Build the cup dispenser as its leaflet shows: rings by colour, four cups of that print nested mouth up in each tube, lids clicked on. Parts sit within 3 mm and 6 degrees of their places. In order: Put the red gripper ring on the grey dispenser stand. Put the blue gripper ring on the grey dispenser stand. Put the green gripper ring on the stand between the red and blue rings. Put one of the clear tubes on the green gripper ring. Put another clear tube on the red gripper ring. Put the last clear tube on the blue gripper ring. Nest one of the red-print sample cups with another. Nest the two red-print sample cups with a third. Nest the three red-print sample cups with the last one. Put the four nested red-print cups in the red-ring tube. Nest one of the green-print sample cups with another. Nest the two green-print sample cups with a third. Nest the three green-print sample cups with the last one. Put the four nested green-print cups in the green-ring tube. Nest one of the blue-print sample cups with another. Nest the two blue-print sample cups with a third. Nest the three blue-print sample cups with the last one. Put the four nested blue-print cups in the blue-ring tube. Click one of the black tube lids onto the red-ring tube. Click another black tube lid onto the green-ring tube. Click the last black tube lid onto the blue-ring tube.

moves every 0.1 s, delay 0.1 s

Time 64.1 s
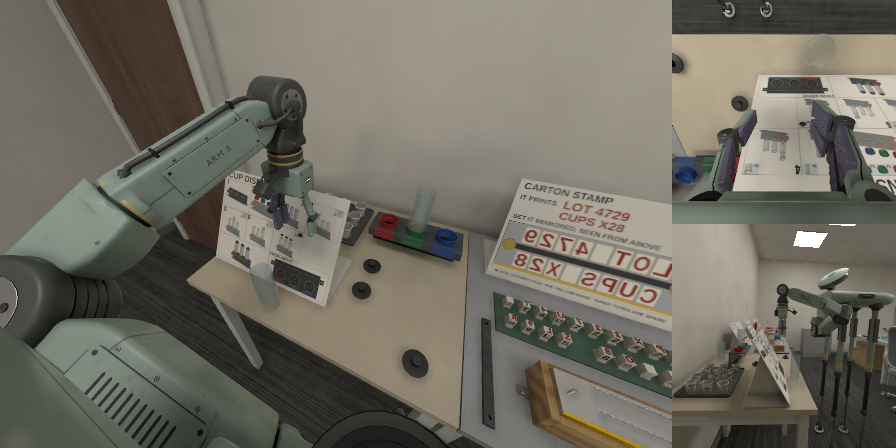C539 R476582346501600500410501543069e430550274 E526539

R458524481e485516465
R467526486e492505470
R478526491e496500477
R489520495e497503488
R497515498e498505496
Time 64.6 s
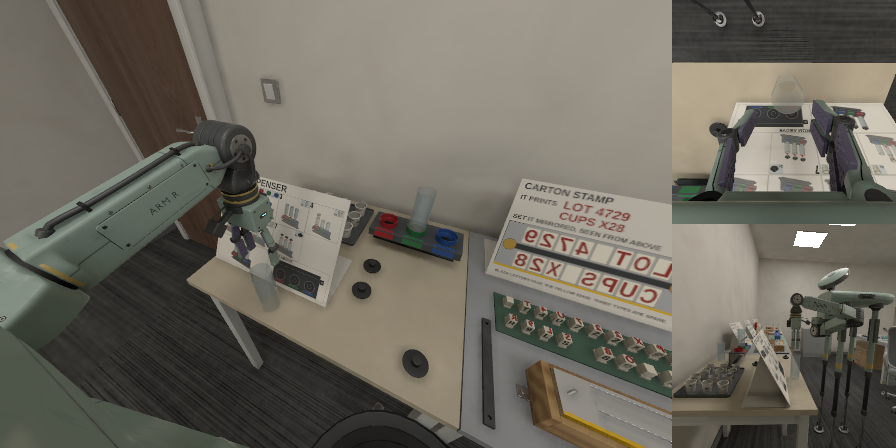C539 R457596338501600500410501543069e424554256 E526539

R500508500
R500502500
hold
R500500500
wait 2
R498510498
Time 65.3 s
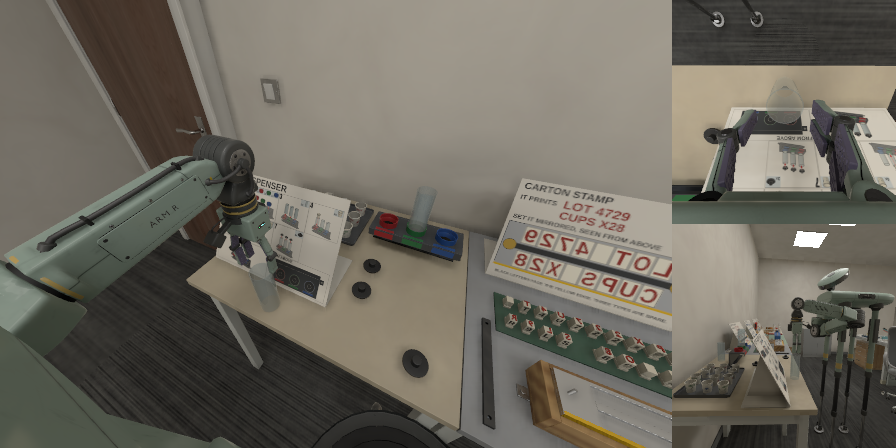C539 R456600337500600500410500543069e424555254 E526539

R496521497
R497529498
R499530499e496514497
R500525500e498508499
R500515500
